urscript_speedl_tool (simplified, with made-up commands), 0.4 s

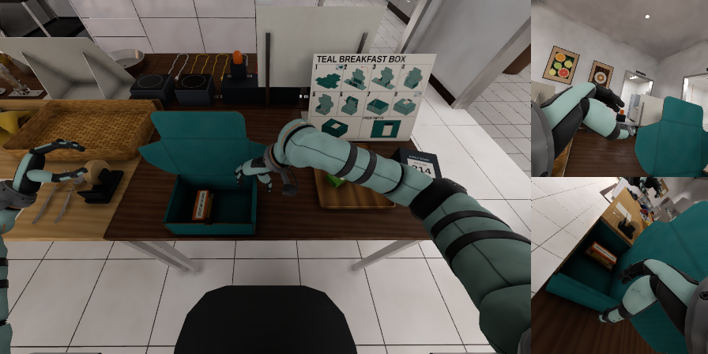R -29 443 280, -1 100 0, -96 -1 28, 64, tips 12 1 105, 18 77 106, 4 78 105. L -412 332 278, 91 19 36, 20 56 -81, 37, tips 13 -14 104, 18 -64 105, 4 -64 105. Base. Head 0 47. Camera 1350, 0 82 57, 100 0 0

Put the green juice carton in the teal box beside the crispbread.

right: speedl(in_tool([-0.080, -0.221, -0.005, -0.01, 0.01, 0.43]), a=5)
right: rq_move(52)
right: set_thumb([0.000, 0.000, 0.000])
right: set_index([0.000, 0.000, 0.000])
right: set_middle([0.000, 0.000, 0.000])
left: speedl(in_tool([0.000, 0.000, 0.000, 0.00, 0.00, 0.00]), a=5)
left: rq_move(137)
left: set_thumb([0.000, 0.000, 0.000])
left: set_index([0.000, 0.000, 0.000])
left: set_middle([0.000, 0.000, 0.000])
set_base([0.000, 0.000, 0.000])
set_head([0.00, 0.00])
